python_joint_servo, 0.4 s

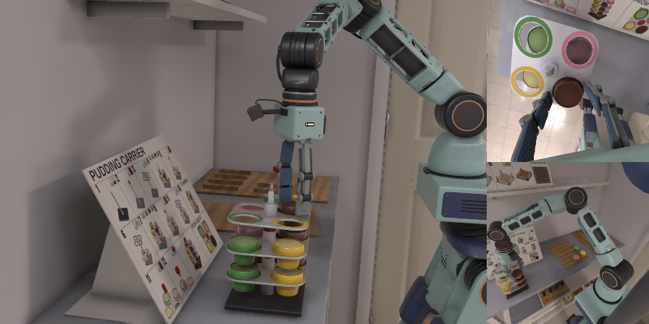R joints -3 46 64 93 -44 69 47, 407 362 189, 1 0 -100, 48 -88 0, 67. Torso joints 407. Base. Camera 368 1407 474, 13 -97 -20, -99 -14 3
arm.servo_j([-0.045, 0.807, 1.111, 1.620, -0.772, 1.207, 0.827])
arm.gripper.move(0.067)
torso.move(0.407)
base.move(0.000, 0.000, 0.000)

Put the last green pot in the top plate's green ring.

arm.servo_j([0.024, 0.770, 1.160, 1.635, -0.747, 1.238, 0.799])
